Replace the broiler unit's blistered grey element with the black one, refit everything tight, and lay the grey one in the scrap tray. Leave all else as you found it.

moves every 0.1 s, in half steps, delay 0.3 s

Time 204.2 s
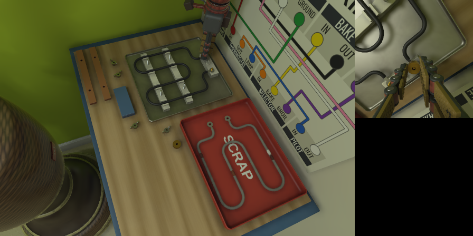C563 R535647390500600499544501590022e454528341

R497496497500612500500
R497496497503606499500
R497496497500572500500
R497496497500534500510
R497496497500512500508
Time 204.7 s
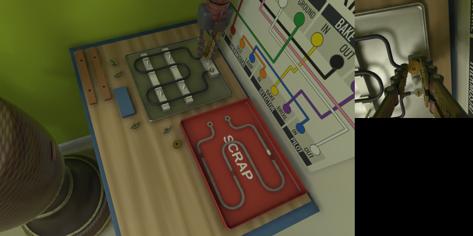C563 R535647390500600500599500516022e454528341

hold
hold
hold
hold
R501496498500492500500
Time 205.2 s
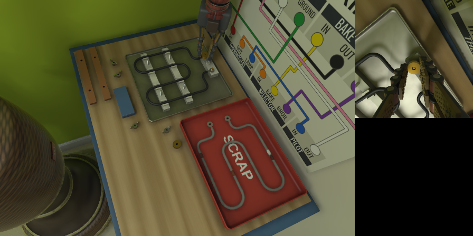C563 R535647390500600500598500481023e454528341

R499496497500452500500
R499494497500410500500
R499488497500392500500
R499482497500388500500
R497478497500388500500
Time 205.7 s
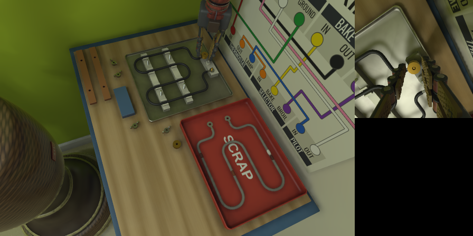C563 R535647390500600500600500496030e454528341

R497478497500388500500
R499484497500388500500
R499492497500388500500
R499496497500388500500
R499496497500388500500
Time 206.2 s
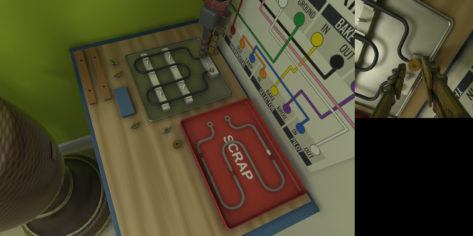C563 R535643390500600500555500584030e454526341

R499494497498388499500
R497496497498388499500
R497496497500388500500
R499498497500388500500
R499504497500388500500
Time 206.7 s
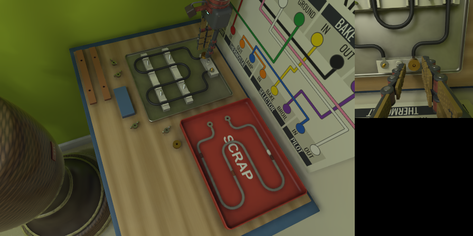C563 R535643390500600500454500589030e454526341

R499512497500386500500
R499514497500386500500
R499512497500388500500
R497506497500388500500
R497500497501394498487
